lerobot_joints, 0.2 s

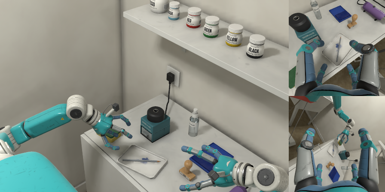R joints 58 36 -17 92 116 -86 34, 449 -81 318, -24 90 -37, 92 33 20, 126, tips 0 -73 123, 72 0 123, 0 72 123, -72 0 123. L joints 19 55 -5 119 -116 69 -44, 499 315 137, 61 -41 -68, 0 -85 52, 84, tips 0 49 123, 49 0 123, 0 -48 123, -49 0 123. Torso joints 411. Camera -142 -542 1081, 54 61 -58, 76 -65 1
{"right_j1.pos": 57.9, "right_j2.pos": 35.5, "right_j3.pos": -17.0, "right_j4.pos": 92.2, "right_j5.pos": 115.8, "right_j6.pos": -85.5, "right_j7.pos": 33.6, "right_grip.pos": 100, "right_thumb_x.pos": 0.0, "right_thumb_y.pos": -72.5, "right_thumb_z.pos": 123.2, "right_index_x.pos": 72.4, "right_index_y.pos": 0.0, "right_index_z.pos": 123.3, "right_middle_x.pos": 0.0, "right_middle_y.pos": 72.4, "right_middle_z.pos": 123.3, "right_ring_x.pos": -72.4, "right_ring_y.pos": 0.0, "right_ring_z.pos": 123.3, "left_j1.pos": 18.6, "left_j2.pos": 55.1, "left_j3.pos": -4.7, "left_j4.pos": 118.6, "left_j5.pos": -115.6, "left_j6.pos": 68.6, "left_j7.pos": -44.3, "left_grip.pos": 66, "left_thumb_x.pos": 0.0, "left_thumb_y.pos": 48.7, "left_thumb_z.pos": 123.3, "left_index_x.pos": 48.8, "left_index_y.pos": 0.0, "left_index_z.pos": 123.1, "left_middle_x.pos": 0.0, "left_middle_y.pos": -48.4, "left_middle_z.pos": 123.1, "left_ring_x.pos": -48.9, "left_ring_y.pos": 0.0, "left_ring_z.pos": 122.9, "t1.pos": 411.4}

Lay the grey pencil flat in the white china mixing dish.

{"right_j1.pos": 57.9, "right_j2.pos": 35.5, "right_j3.pos": -17.0, "right_j4.pos": 92.2, "right_j5.pos": 115.8, "right_j6.pos": -85.5, "right_j7.pos": 33.6, "right_grip.pos": 100, "right_thumb_x.pos": 0.0, "right_thumb_y.pos": -72.5, "right_thumb_z.pos": 123.2, "right_index_x.pos": 72.3, "right_index_y.pos": 0.0, "right_index_z.pos": 123.3, "right_middle_x.pos": 0.0, "right_middle_y.pos": 72.3, "right_middle_z.pos": 123.3, "right_ring_x.pos": -72.3, "right_ring_y.pos": 0.0, "right_ring_z.pos": 123.3, "left_j1.pos": 18.6, "left_j2.pos": 55.7, "left_j3.pos": -3.9, "left_j4.pos": 119.0, "left_j5.pos": -114.9, "left_j6.pos": 69.1, "left_j7.pos": -44.0, "left_grip.pos": 67, "left_thumb_x.pos": 0.0, "left_thumb_y.pos": 49.7, "left_thumb_z.pos": 123.1, "left_index_x.pos": 49.7, "left_index_y.pos": 0.0, "left_index_z.pos": 122.8, "left_middle_x.pos": 0.0, "left_middle_y.pos": -48.9, "left_middle_z.pos": 123.1, "left_ring_x.pos": -49.4, "left_ring_y.pos": 0.0, "left_ring_z.pos": 122.9, "t1.pos": 411.7}
